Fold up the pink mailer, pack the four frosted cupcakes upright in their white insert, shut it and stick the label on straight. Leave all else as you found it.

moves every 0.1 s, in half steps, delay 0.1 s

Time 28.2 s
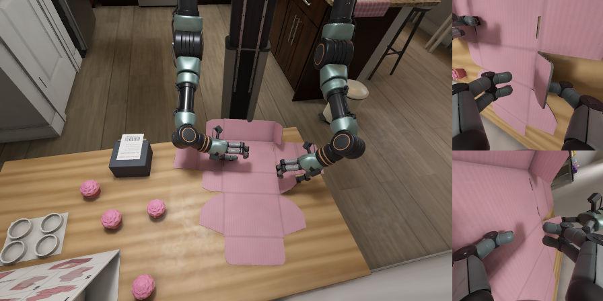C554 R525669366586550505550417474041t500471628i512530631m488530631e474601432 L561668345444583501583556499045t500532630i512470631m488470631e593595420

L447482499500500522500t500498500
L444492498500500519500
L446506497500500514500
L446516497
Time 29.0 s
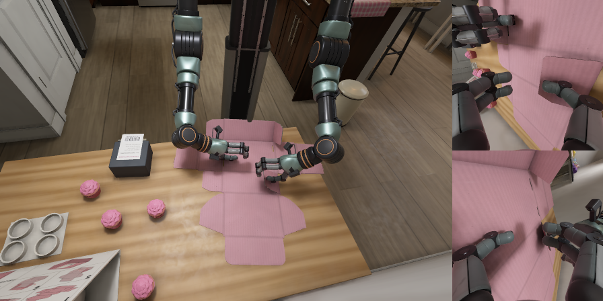C554 R525669366586550505549417474041t500471628i512530631m488530631e474601432 L540668344429571501571571499044t500530629i512470631m488470631e587592415

L498508497500500493500
L512490492501500490500
L528480491500500486500t500501501
L540476488500500481500
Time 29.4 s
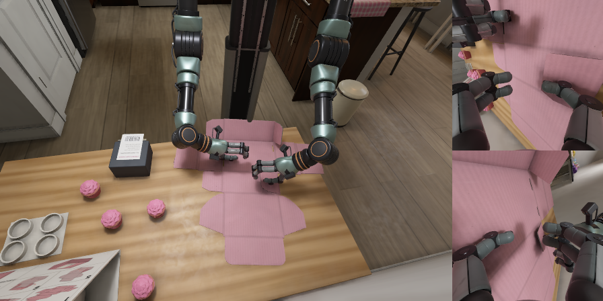C554 R525669366586550505549417474041t500471628i512530631m488530631e474601432 L540669343434575501575566499043t500530629i512470631m488470631e585592415

L546486487501500476500
L544494488500500474500t500501500
L535482491501500483500
L527468497
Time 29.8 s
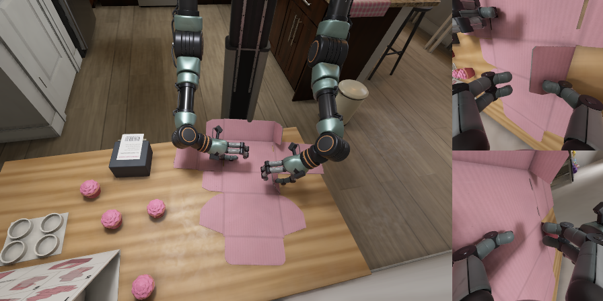C554 R525669366586550505549417474041t500471628i512530631m488530631e474601432 L549666341446584500584554499044t500531630i512470631m488470631e586592416

L525456498
L524456501
L517472501500500500500
L504490499
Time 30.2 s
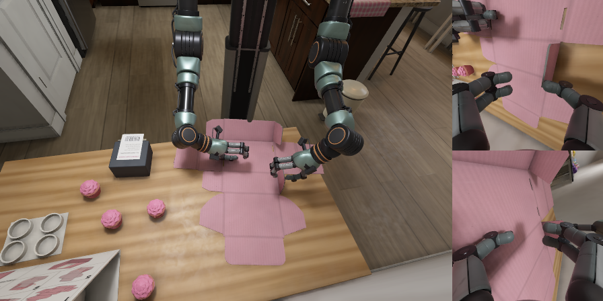C554 R525669366586550505549417474041t500471628i512530631m488530631e474601432 L555657341448586501586552499045t500531629i512470631m488470631e588594418

hold
hold
hold
R487500506 L497492509500496507500
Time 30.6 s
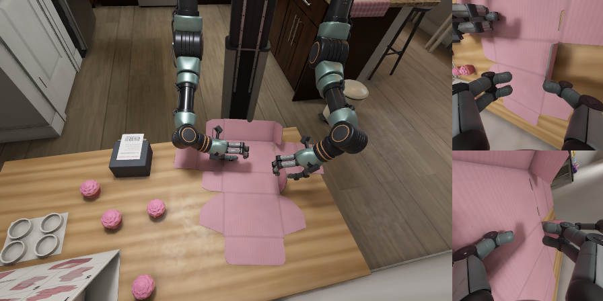C554 R525669366586550505549417474041t500471628i512530631m488530631e474601432 L555657341448586501586552499045t500531629i512470631m488470631e588594418

R473484506 L492482520500494514500
R454466506 L486478530501490521500
R440450503t500495500 L481472541503488527500
R425444502t500506499 L473468558505484537500
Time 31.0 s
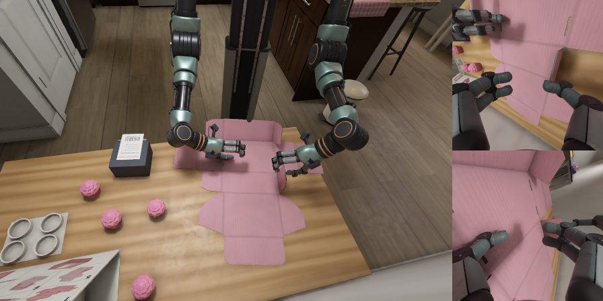C554 R518665366587549505549417474053t500459631i512530631m488530631e469603437 L553653345439579498579561504045t500531629i512470631m488470631e590599427

R415444501t500509499 L466468572507482548500
R419454527492498498500 L457476581511482553500
R432464557484494498500t500505499 L450486581511484550500
R449476586481494500500 L446502571507490533500
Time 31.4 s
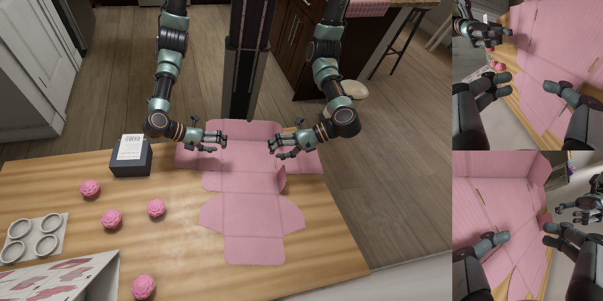C554 R503655368587549504548416477046t500467630i512530631m488530631e459602442 L546647358419559494557580516045t500531629i512470631m488470631e593604440

R464482602478494500500 L446518557504496517500
R479488610478492500500 L458538537
R485494612480492499500 L467556526
R500504605487496499500 L476562518
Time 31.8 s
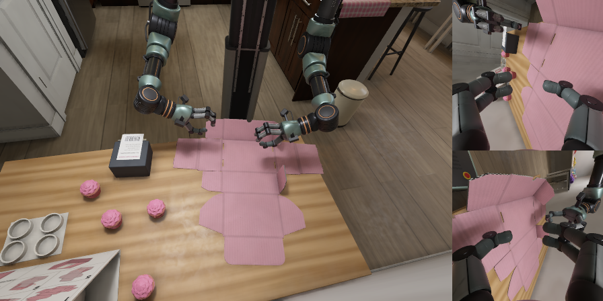C554 R494651391586550500550414494044t500469629i512530631m488530631e444600471 L534652370411546492543588521045t500531629i512470631m488470631e587605452

R514516601493498500500 L483564514
R527534581 L491554508
R534550556 L496538505
R529556526 L501530502
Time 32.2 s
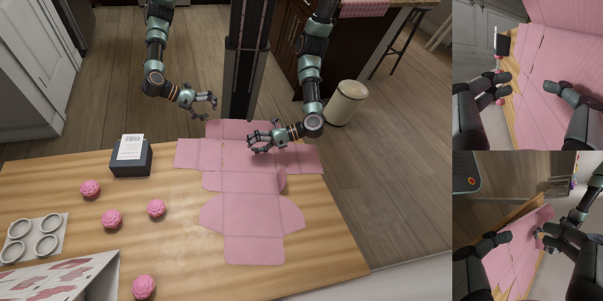C554 R496654409586550499550414499044t500469629i512530631m488530631e444596484 L530664373411545492543588521045t500531629i512470631m488470631e586605450

R518556505 L501526502
R508548490 L501520502
R503538486 L501520502
R501522490
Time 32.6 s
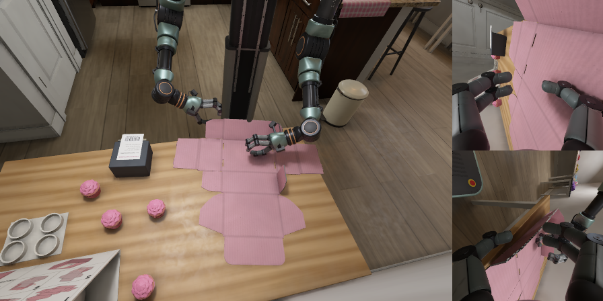C554 R501667411587550499550413499044t500469629i512530631m488530631e453601480 L531669373411546492543587522041t500527628i512470631m488470631e586605447

L498514501t500506502
L496512501499500503500t500508503
Lt500510504
Lt500511504
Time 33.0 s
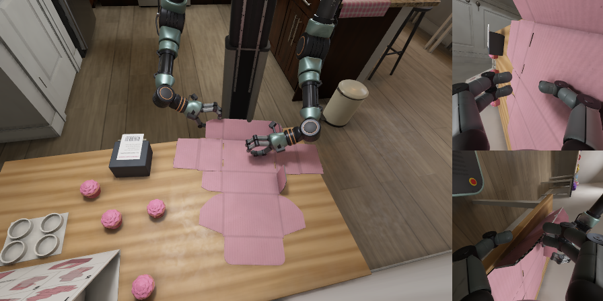C554 R501669410587550499550413499044t500469629i512530631m488530631e454601479 L531670373412547492544587522038t500525627i512470631m488470631e586605447

Lt500512504
R499500496 Lt500513503
R498502494 Lt500514503
R498502494 Lt500515503
Lt500515503
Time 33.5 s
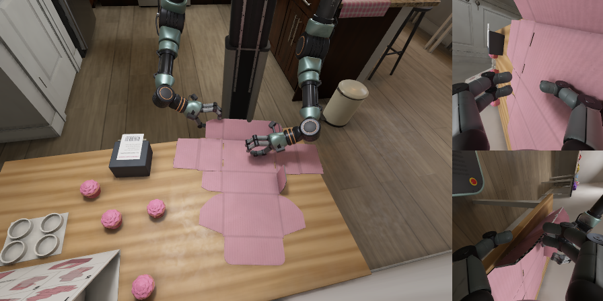C554 R500669410587550499550413499044t500469629i512530631m488530631e454601479 L531669373412547492545587522040t500527628i512470631m488470631e586605447

L499514503t500515503
Lt500516503
R497492488499500503500
R490474463499500510500 Lt500516503
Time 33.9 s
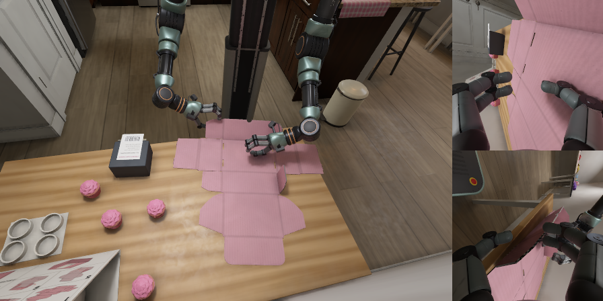C554 R500669409586551499551414500044t500469629i512530631m488530631e453601479 L530669373412547492545587522042t500529628i512470631m488470631e586605447

R487460444500500512500 Lt500516503
R494460437
R507468441
R520474446501500497500
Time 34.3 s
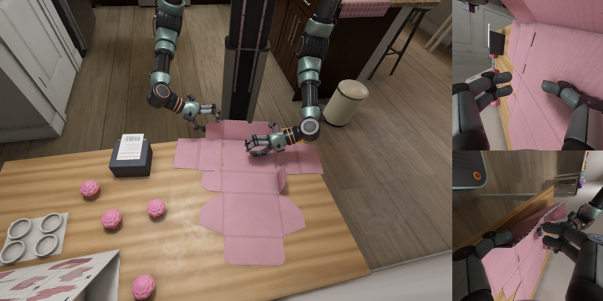C554 R498662399583555499555417500044t500469630i512530631m488530631e452602474 L530669372412547492545587522043t500529629i512470631m488470631e586605447

R533478452501500494500 Lt500515502
R545480459501500490500
R551482469500500486500
R556488487500500481500
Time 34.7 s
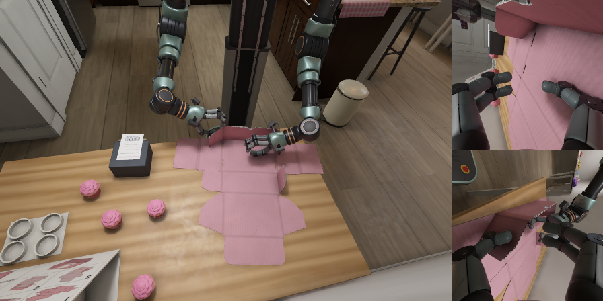C554 R507657389587549499549413499045t500468629i512530631m488530631e458604465 L530669372412547492545587523043t500530628i512470631m488470631e586605447

R560492504500500481500 Lt500514502
R557500518500500481500t500502500
R551506526499500484500
R540514531500500488500
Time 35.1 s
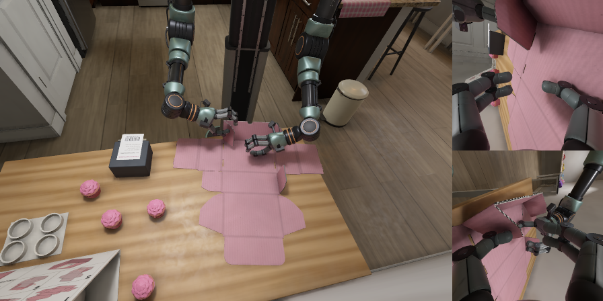C554 R518656392593537499537407500043t500470629i512530631m488530631e466605466 L530669372412547492545587523043t500529628i512470631m488470631e586605447

R530516528500500493500
R521514525501500494500
R511510517
R500498500501500502500t500499501 Lt500513503
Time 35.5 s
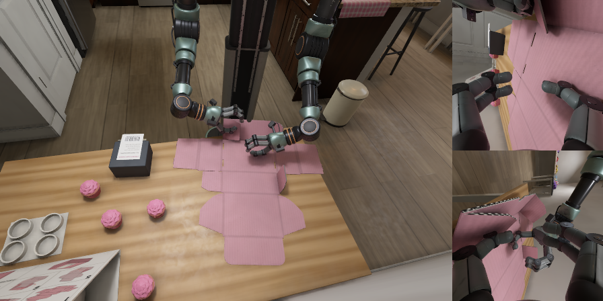C554 R523659398594533499533406500043t500470629i512530631m488530631e469605469 L530669372412547492544587523043t500529628i512470631m488470631e586605447

R487488484502500506500
R474480474500500512500
R464476471499500517500
R457476475500500522500
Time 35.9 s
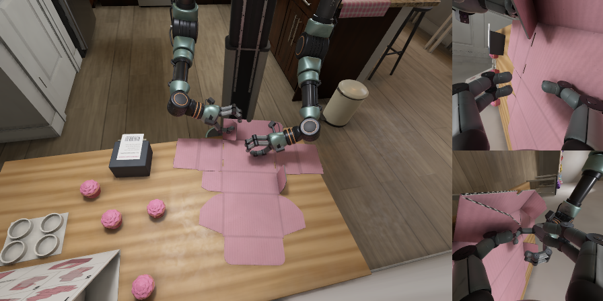C554 R519656394592539499539408500043t500469630i512530631m488530631e467605469 L530669372412547492544587523043t500529628i512470631m488470631e586605447

R455472486501500523500
R459460503501500521500
R472460511500500514500
R486478507500500507500t500500499
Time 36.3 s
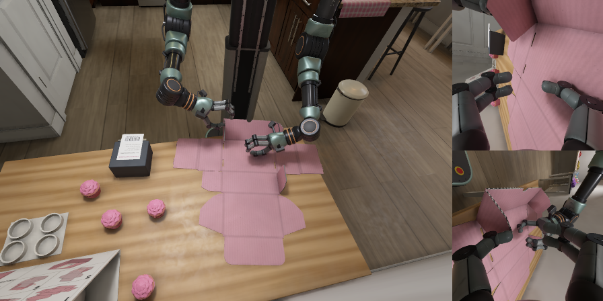C554 R509648394584554499554416500043t500469630i512530631m488530631e459604472 L530669372412547492544587523043t500529628i512470631m488470631e586605447

R497494499 Lt500512502
hold
hold
Lt500512503
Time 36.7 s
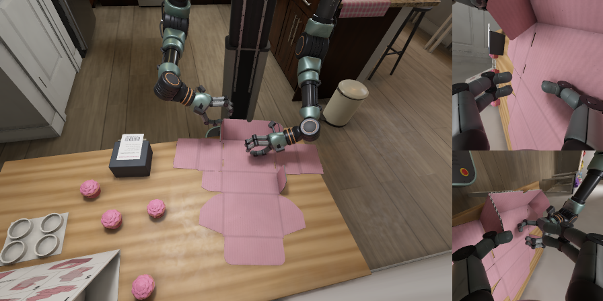C554 R509647394584555499555416500043t500469629i512530631m488530631e458603473 L530669372412547492544587523042t500529628i512470631m488470631e586605447

hold
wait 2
R489504509
R478512524
R483532535501508502500
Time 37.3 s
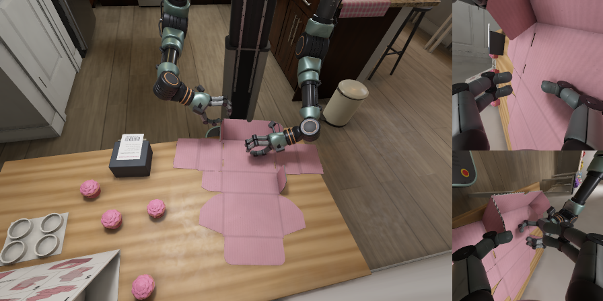C554 R506648397584555499555416500043t500469629i512530631m488530631e455602475 L530669372412547492544587523042t500529628i512470631m488470631e586605447

R494552545502516503500
R502564547501520504500
R507566541501522504500
R520546523499516503500
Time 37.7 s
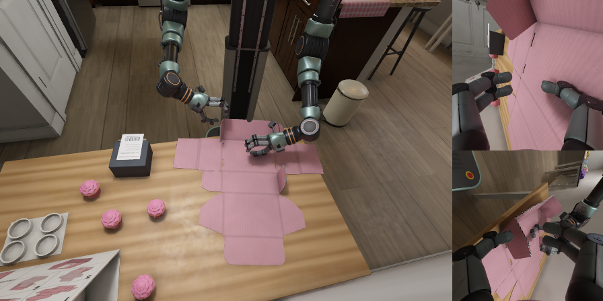C554 R506659405582556490556417493043t500469629i512530631m488530631e456600484 L530669373412547492545587522042t500529628i512470631m488470631e586605447

R533522510499508503500 Lt500512503
R543508500
R544500495
R528488481
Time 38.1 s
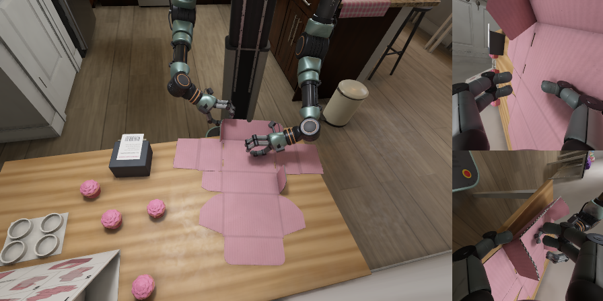C554 R513663407581557485556418490043t500469629i512530631m488530631e464600489 L530669373412547492544587522042t500529628i512470631m488470631e586605447

R511476469
R501476461
R498480461
R499486462
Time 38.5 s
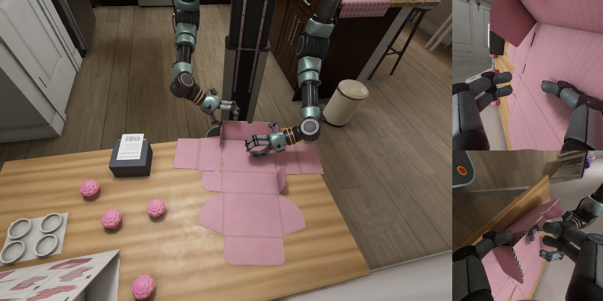C554 R515659401580557485557418490044t500469629i512530631m488530631e468602486 L530669373412547492544587522042t500529628i512470631m488470631e586605447

R500490467
R500494471
R501498476
R500500493t500500501
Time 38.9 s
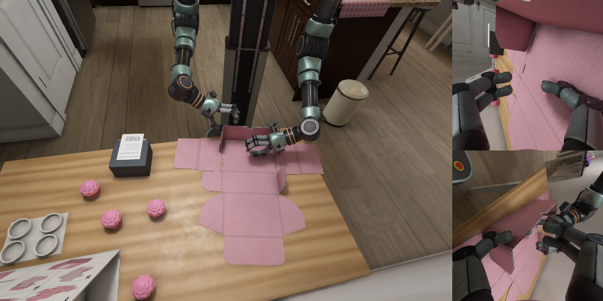C554 R515657395581557485556418490044t500469629i512530631m488530631e468603481 L530669373412547492544587522042t500529628i512470631m488470631e586605447

R498502511
R493506526
R485508531
R465506523
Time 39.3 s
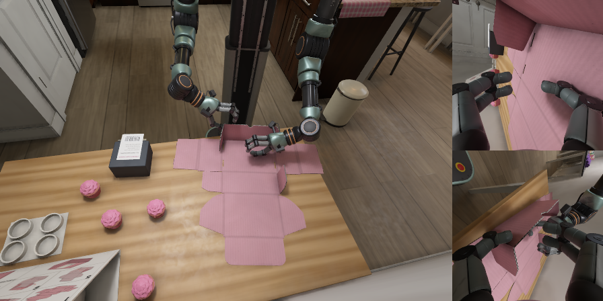C554 R514658399580557485557418490044t500469630i512530631m488530631e466602484 L530669372412547492544587522042t500529628i512470631m488470631e586605447

R447504511t500500499
R462502501
hold
R501500497
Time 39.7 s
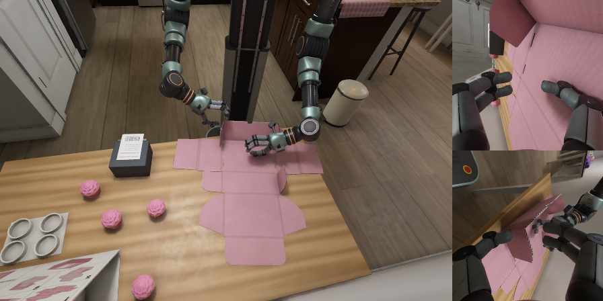C554 R506659401581557485556418490044t500469629i512530631m488530631e458601485 L530669372412547492545587522042t500529628i512470631m488470631e586605447

hold
hold
hold
R495492489
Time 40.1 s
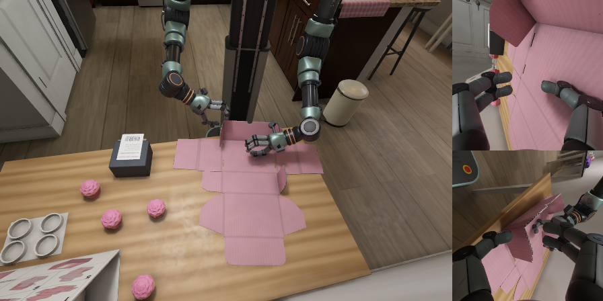C554 R506659401580557485557418490044t500469629i512530631m488530631e458600485 L530669372412547492544587522042t500528628i512470631m488470631e586605447

R491480475
R484470460 Lt500513503
R478466448
R473470429501500502500
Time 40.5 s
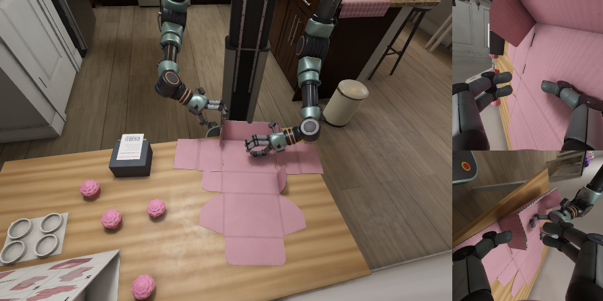C554 R503653394580558485557418490044t500469629i512530631m488530631e454601479 L530669372412547492544587522042t500529628i512470631m488470631e586605447

R472480413502500506500
R472494403501496523500
R476508398501492542500
R481518398503490555500
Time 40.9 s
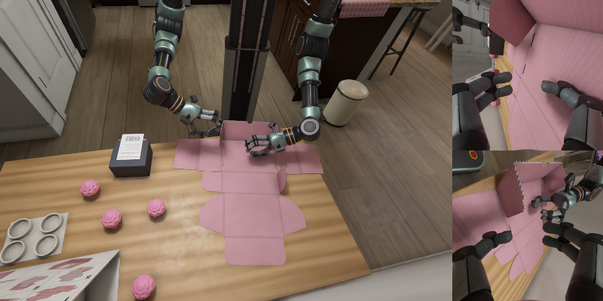C554 R496652374570570488569429491044t500469629i512530631m488530631e455604460 L530669372412547492545587522042t500529628i512470631m488470631e586605447

R483524401507488565500
R485532407508486564500
R490538411508486559500
R494546430507488543500
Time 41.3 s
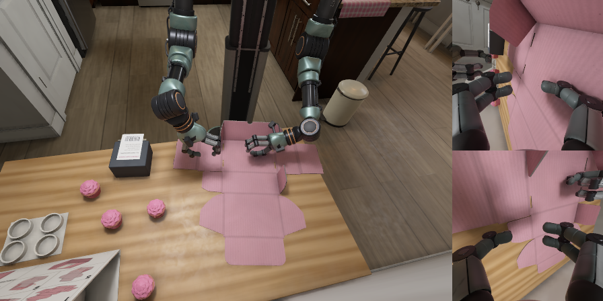C554 R492658357539592497592461496044t500469629i512530631m488530631e468603441 L530669372412547492545587522042t500529628i512470631m488470631e586605447

R497554452504494524500
R497560471
R500558481
R501550490498500501500
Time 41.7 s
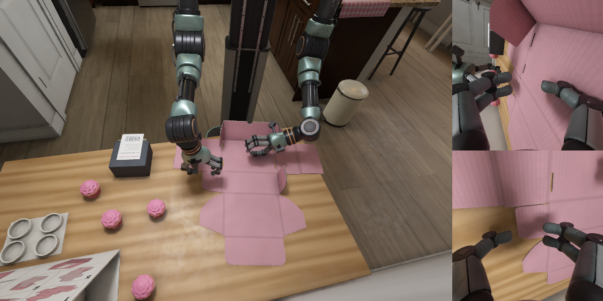C554 R491670347525597501597475498044t500469629i512530631m488530631e476598425 L530669372412547492545587523042t500529628i512470631m488470631e586605447

R501540494
R501530497
R499520498
R498516501
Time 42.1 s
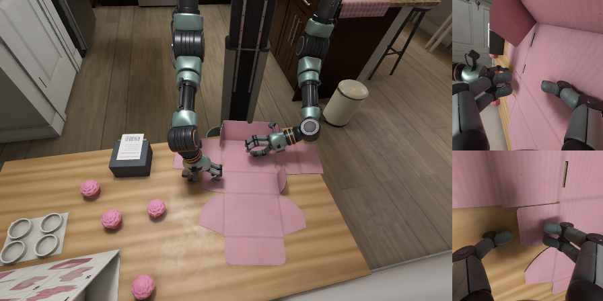C554 R491678346524597500597476499044t500469629i512530631m488530631e476596421 L530669372412547492544587523042t500528628i512470631m488470631e586605447

R500514500
R500510500
Rt500500501
R502508499
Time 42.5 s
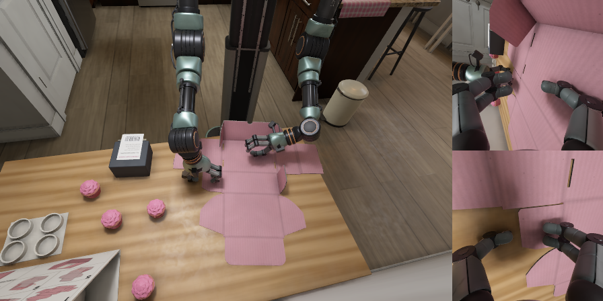C554 R491679346523597500597477499043t500469629i512530631m488530631e476595420 L530669372412547492544587522042t500529628i512470631m488470631e586605447

hold
hold
R509504499
R518502498t500499502
R521502499 Lt500514503
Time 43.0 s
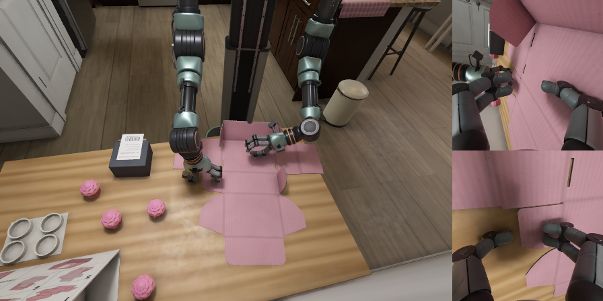C554 R492679346523597500597477498043t500469629i512530631m488530631e476595420 L530669372412547492544587522042t500529628i512470631m488470631e586605447

R520502501501498497500
R517502501
R514502500
R512502500
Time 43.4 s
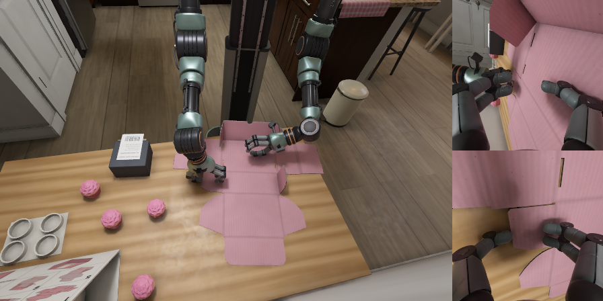C554 R495679345523597500597477499045t500468630i512530631m488530631e478595420 L530669372412547492545587522042t500529628i512470631m488470631e586605447

R510502501 Lt500514502
R507498500t500502500
R507494500
R507486500t500503499
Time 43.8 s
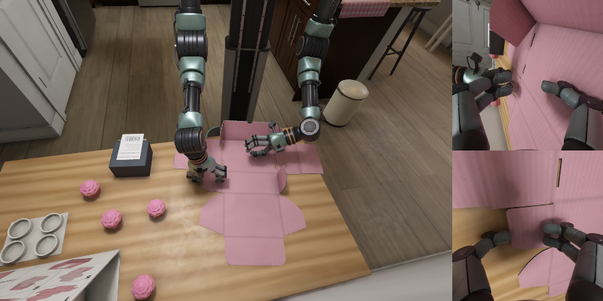C554 R495678345523597500597477499046t500466631i512530631m488530631e479595420 L530669372412547492545587522042t500529628i512470631m488470631e586605447

R510476501t500504499
R513470501
R517466501t500505498
R524468501t500506498 Lt500513503
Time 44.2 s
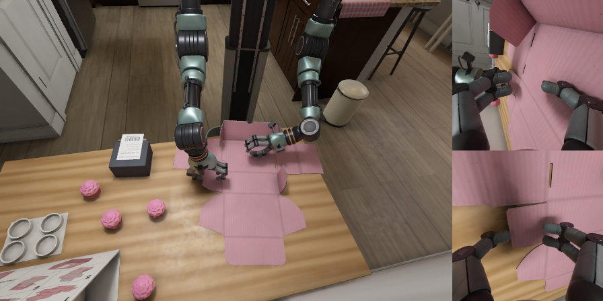C554 R496673345524597500597476499046t500466631i512530631m488530631e479596422 L530669372412547492545587523042t500529628i512470631m488470631e586605447

R524470501
R514476500501500494500t500507498
R498486501501500490500
R477506501500500488500
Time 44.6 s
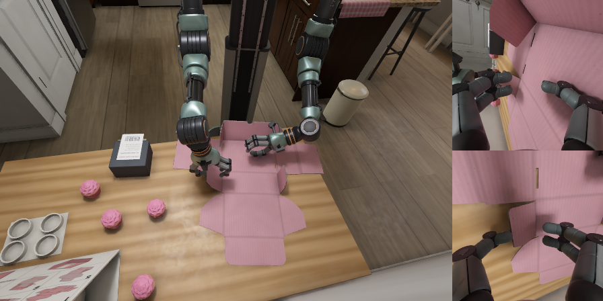C554 R499667345526597500597474499042t500470629i512530631m488530631e481597423 L530669372412547492545587522042t500529628i512470631m488470631e586605447

R461526499500500488500t500499500
R464546500500500488500t500497501
R478552500500500488500t500496501
R502534499501500490500
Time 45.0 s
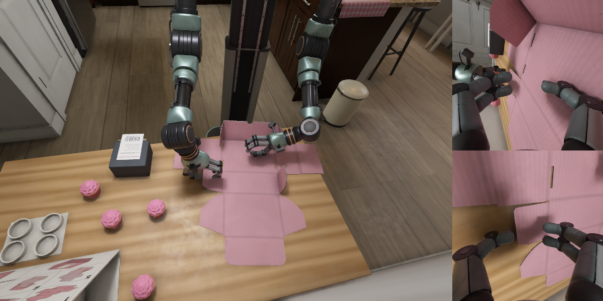C554 R492675346535594500594465499042t500470629i512530631m488530631e473596421 L530669372412547492545587523042t500529628i512470631m488470631e586605447

R515510497501500490500
R516500499
hold
hold
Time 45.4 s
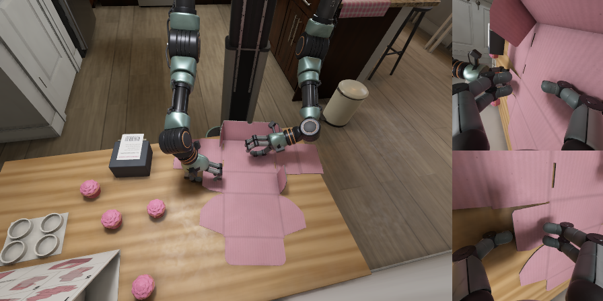C554 R494677346539592500592461499044t500469629i512530631m488530631e473595420 L530669372412547492544587523042t500529628i512470631m488470631e586605447

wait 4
R500500500 Lt500512503
hold
hold
hold
R509498499501500497500
R518496498501500494500
R525494498500500493500
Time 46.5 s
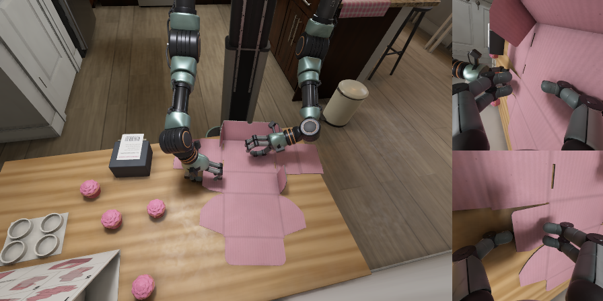C554 R495677346540592500592460499044t500469629i512530631m488530631e473595420 L530669372412547492545587523042t500529628i512470631m488470631e586605447

R525492498499500491500
R521480499500500488500
R519466500501500483500
R523460499501500480500t500501500
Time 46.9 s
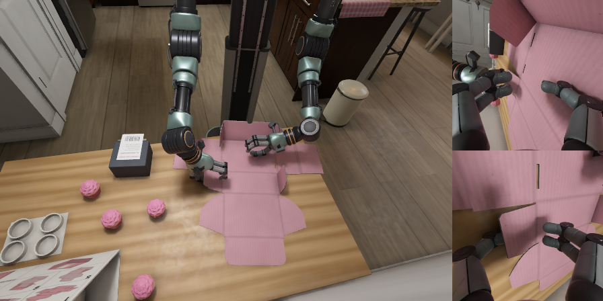C554 R500673345547588500588453499044t500468630i512530631m488530631e473596421 L530669372412547492545587523042t500528628i512470631m488470631e586605447

R531460499500500478500
R542464499500500478500
R548472500500500478500 Lt500513503
R554480498500500478500
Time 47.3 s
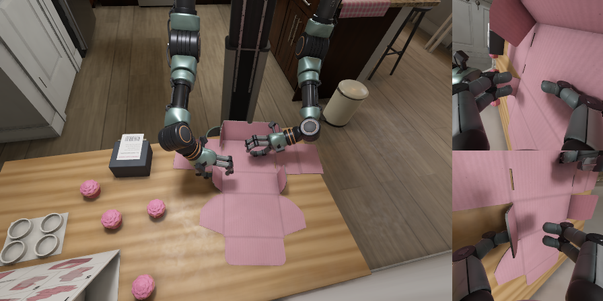C554 R508665345560580500580440499045t500468630i512530631m488530631e474596422 L530669372412547492545587523042t500529628i512470631m488470631e586605447

R555492497500500481500t500502499
R555506497500500486500
R552518499
R544524498499500496500
